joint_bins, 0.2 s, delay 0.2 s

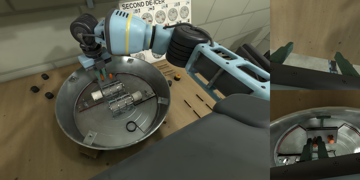R joints 116 13 -84 71 -94 94 -135, 588 -52 51, 0 0 -100, 23 -97 0, 14. L joints 42 100 3 128 108 -96 38, 342 412 149, 0 -1 -100, 0 -100 1, 110. Torso joints 378. Base. Head -26 52. Camera 192 -33 414, 56 -27 -78, -43 -90 0

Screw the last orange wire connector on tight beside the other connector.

127 128 127 128 127 127 128 1 128 128 128 128 128 128 128 255 128 128 128 128 128 128
